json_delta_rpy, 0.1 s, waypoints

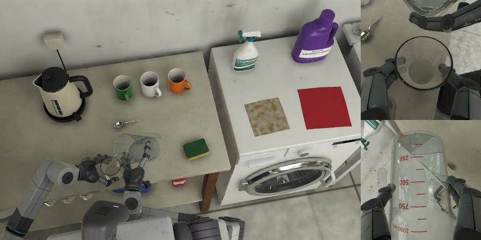R 466 -98 138, 97 -21 -16, 4 71 -70, 108, tips 0 -62 147, 12 62 148, -12 63 147. L 442 17 51, 22 -68 -70, -95 -31 0, 67, tips 0 45 145, 12 -39 146, -12 -39 146. Camera -164 -138 1663, 43 -9 -90, -18 -98 1

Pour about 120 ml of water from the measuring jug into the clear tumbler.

{"right": {"position": {"x": -0.1, "y": -1.1, "z": 0.7}, "rotation": {"roll": 0.3, "pitch": 0.2, "yaw": 0.0}, "grip": 0.74, "thumb": {"thumb_x": 0.0, "thumb_y": 38.0, "thumb_z": -0.3}, "index": {"index_x": 0.0, "index_y": -29.3, "index_z": 1.5}, "middle": {"middle_x": 0.0, "middle_y": -30.7, "middle_z": 2.8}}, "left": {"position": {"x": -0.2, "y": -0.2, "z": 0.0}, "rotation": {"roll": 0.0, "pitch": 0.1, "yaw": 0.1}, "grip": 0.42, "thumb": {"thumb_x": 0.0, "thumb_y": -26.8, "thumb_z": -4.5}, "index": {"index_x": 0.0, "index_y": 23.4, "index_z": -4.0}, "middle": {"middle_x": 0.0, "middle_y": 23.4, "middle_z": -4.0}}}
